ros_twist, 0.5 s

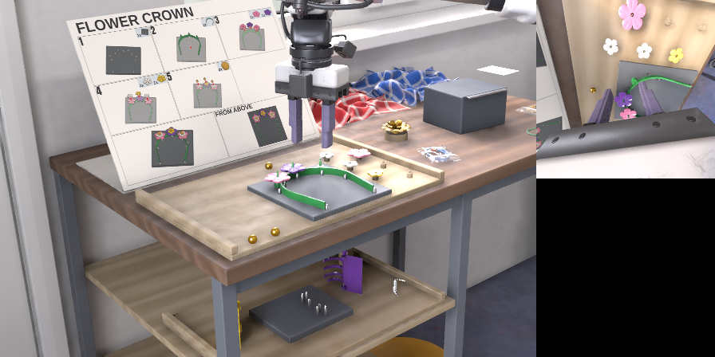R 741 -63 74, 1 2 -100, -99 -14 -1, 46. Camera 6 875 469, 62 -70 -36, -76 -65 -4

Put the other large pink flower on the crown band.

twist: {linear: {x: -0.031, y: -0.183, z: -0.038}, angular: {x: -0.01, y: 0.01, z: -0.85}}
gripper: {position: 0.049}
